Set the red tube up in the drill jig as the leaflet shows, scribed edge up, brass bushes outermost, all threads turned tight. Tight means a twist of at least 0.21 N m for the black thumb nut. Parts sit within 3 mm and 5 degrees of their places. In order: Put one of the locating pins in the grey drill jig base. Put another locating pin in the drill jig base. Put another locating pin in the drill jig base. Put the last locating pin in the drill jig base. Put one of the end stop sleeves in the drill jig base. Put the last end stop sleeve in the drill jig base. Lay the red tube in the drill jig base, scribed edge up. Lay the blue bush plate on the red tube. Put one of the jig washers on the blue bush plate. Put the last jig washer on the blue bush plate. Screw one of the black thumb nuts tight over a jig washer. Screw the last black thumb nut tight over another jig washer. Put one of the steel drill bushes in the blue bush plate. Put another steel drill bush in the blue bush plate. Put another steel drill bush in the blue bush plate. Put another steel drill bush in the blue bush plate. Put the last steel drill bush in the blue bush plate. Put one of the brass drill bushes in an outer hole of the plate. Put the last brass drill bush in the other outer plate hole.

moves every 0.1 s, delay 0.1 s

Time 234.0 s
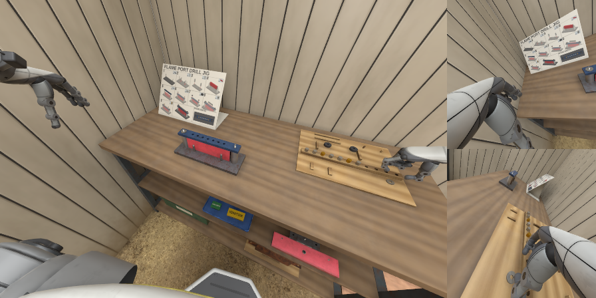C544 R664618336499600500422499563026t515521622i517580624m507547580r489543571e651537250 L386559353500600500511500401104t509510633i525388635m506387635r489387631e349565271

R505511498
hold
R499499499
hold
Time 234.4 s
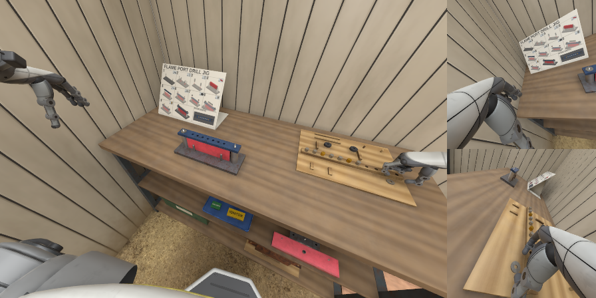C544 R666621336500600500422500563026t515521622i517580624m507547580r489543571e652539251 L386559353500600500511500401104t509510633i525388635m506387635r489387631e350565271

hold
hold
R499499500
R498499500
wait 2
